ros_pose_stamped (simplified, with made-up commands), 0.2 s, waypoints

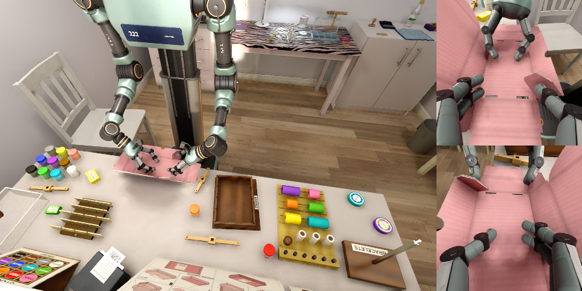R 365 -13 23, 11 73 -68, 99 -2 15, 39, tips 0 -28 146, 12 28 147, -12 27 146. L 357 93 50, 1 -79 -62, -100 2 -5, 80, tips 0 49 146, 12 -47 147, -12 -48 147. Base. Camera 905 373 817, -66 -10 -74, -16 99 1
right_pose: {position: {x: 0.3652, y: -0.0132, z: 0.0225}, orientation: {x: -0.632, y: -0.663, z: -0.329, w: 0.229}}
right_gripper: {position: 0.0388}
right_thumb: {thumb_x: 0.0000, thumb_y: -0.0285, thumb_z: 0.1455}
right_index: {index_x: 0.0115, index_y: 0.0275, index_z: 0.1468}
right_middle: {middle_x: -0.0115, middle_y: 0.0273, middle_z: 0.1461}
left_pose: {position: {x: 0.3568, y: 0.0934, z: 0.0499}, orientation: {x: 0.622, y: -0.649, z: 0.322, w: 0.297}}
left_gripper: {position: 0.0796}
left_thumb: {thumb_x: 0.0000, thumb_y: 0.0492, thumb_z: 0.1456}
left_index: {index_x: 0.0115, index_y: -0.0475, index_z: 0.1466}
left_middle: {middle_x: -0.0115, middle_y: -0.0477, middle_z: 0.1468}
base: {forward: 0.0000, left: 0.0000, turn_left: 0.000}

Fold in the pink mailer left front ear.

right_pose: {position: {x: 0.3652, y: -0.0140, z: 0.0146}, orientation: {x: -0.630, y: -0.667, z: -0.331, w: 0.220}}
right_gripper: {position: 0.0414}
right_thumb: {thumb_x: 0.0000, thumb_y: -0.0314, thumb_z: 0.1465}
right_index: {index_x: 0.0115, index_y: 0.0268, index_z: 0.1467}
right_middle: {middle_x: -0.0115, middle_y: 0.0282, middle_z: 0.1467}
left_pose: {position: {x: 0.3523, y: 0.0750, z: 0.0423}, orientation: {x: 0.629, y: -0.643, z: 0.314, w: 0.303}}
left_gripper: {position: 0.0791}
left_thumb: {thumb_x: 0.0000, thumb_y: 0.0486, thumb_z: 0.1456}
left_index: {index_x: 0.0115, index_y: -0.0470, index_z: 0.1466}
left_middle: {middle_x: -0.0115, middle_y: -0.0472, middle_z: 0.1468}
base: {forward: 0.0001, left: 0.0000, turn_left: 0.000}
